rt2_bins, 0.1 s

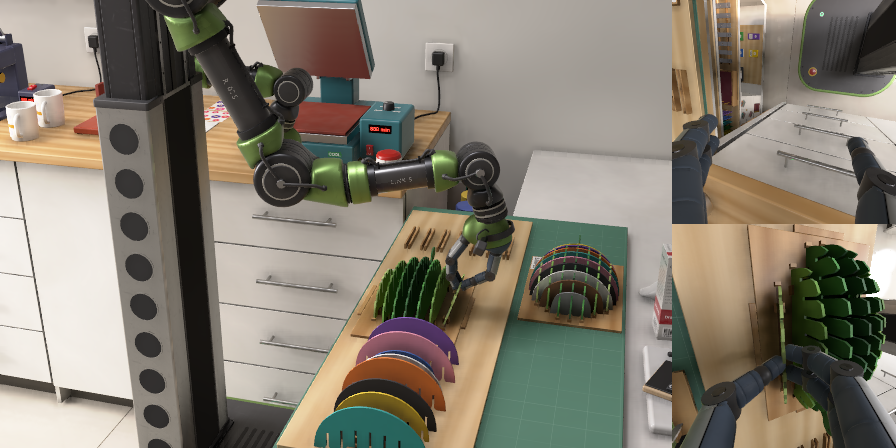R 543 -85 78, -38 -1 -93, -93 -5 38, 0, tips 0 -7 144, 12 8 146, -12 7 146. L 110 222 111, 31 0 -95, -95 0 -31, 126, tips 0 75 145, 12 -74 147, -12 -74 147. Base. Camera 768 -1591 859, -27 87 -40, 96 29 -2

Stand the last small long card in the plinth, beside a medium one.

0 126 128 128 128 128 128 255 128 128 128 128 128 128 128 128 128 128 128 128 128 128 128 0 128 128 128 128 128 128 128 128 128 128 128 128
